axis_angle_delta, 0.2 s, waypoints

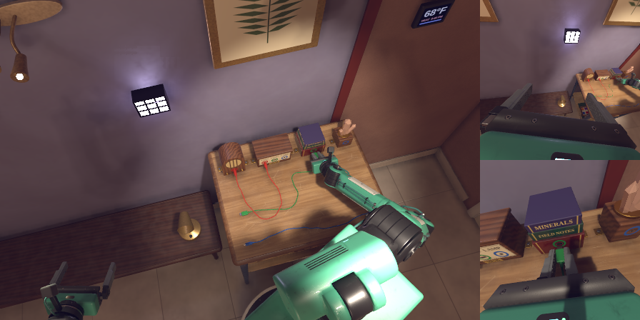R 512 -559 872, 73 -35 -59, -44 -90 -1, 17. L 501 366 1445, 68 -52 -53, -64 -76 -8, 110. Base. Camera 92 154 2381, 37 -26 -89, -64 -77 -5

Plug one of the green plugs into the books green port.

right position: 0.4 -0.3 -0.1; gripper: 0.0
left position: 0.0 0.0 0.0; rotation: 1.00 -0.04 -0.06 0.1
base: 0.0 0.0 0.0
